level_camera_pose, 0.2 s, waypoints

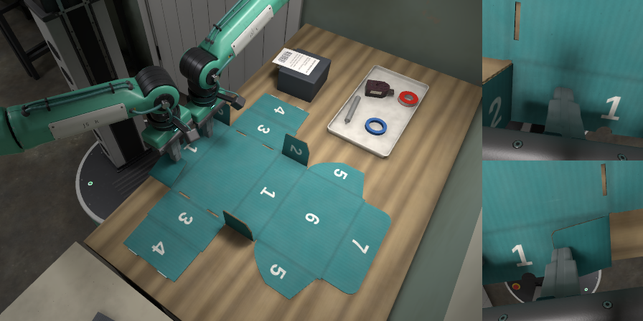R -163 678 516, 2 100 0, -57 1 -82, 0. L -93 707 615, -1 100 -1, -58 -1 -82, 0. Base. Camera 1502, -1 81 59, 100 1 0
R459669379502600500443501418000 L477677404499600499442499418000 B500500500

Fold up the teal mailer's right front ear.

R456660383504600497470498405000 L478672403499600500432499427000
